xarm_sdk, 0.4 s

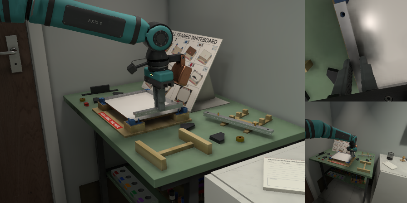R 678 -199 874, 0 0 -100, 10 100 0, 14. Base. Camera 58 -1116 1258, 52 80 -32, 83 -56 -5
arm.set_servo_cartesian([678.3, -198.7, 873.8, 179.8, 0.2, 174.4])
arm.set_gripper_position(112)
base.move(0.0, 0.0, 0.0)

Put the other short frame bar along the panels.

arm.set_servo_cartesian([677.5, -198.5, 862.0, 179.8, 0.2, 174.4])
arm.set_gripper_position(4)
base.move(-0.1, 0.1, 0.0)
